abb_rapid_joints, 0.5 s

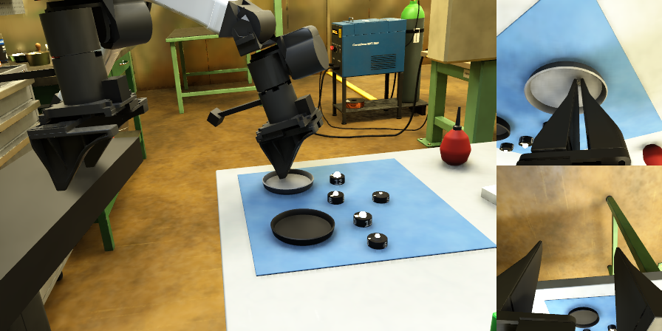R joints 48 11 94 73 92 51, 244 -58 114, 5 0 -100, 6 100 0, 75. L joints 20 41 73 48 91 0, 510 140 18, 30 -9 -95, 33 94 1, 4. Camera 522 -579 312, -9 93 -36, 99 7 -7
T_ROB_R: MoveAbsJ [47.6,11.0,94.4,72.8,92.4,50.9], vmax, fine, tool0;
T_ROB_R: g_MoveTo 75.0;
T_ROB_L: MoveAbsJ [19.9,41.0,72.8,47.6,90.9,0.4], vmax, fine, tool0;
T_ROB_L: g_MoveTo 3.7;

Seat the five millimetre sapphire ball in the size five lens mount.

T_ROB_L: MoveAbsJ [20.0,41.2,68.1,50.2,90.9,0.4], vmax, fine, tool0;
T_ROB_L: g_MoveTo 2.4;
